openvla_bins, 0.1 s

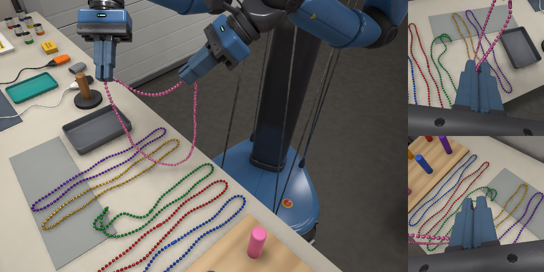R -196 -121 605, -1 100 -6, -100 -1 1, 5. L -32 -121 605, -75 56 36, -21 -71 68, 5. Camera 662, 0 -69 -73

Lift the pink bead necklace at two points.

128 128 128 128 128 128 0 128 128 128 128 128 128 0
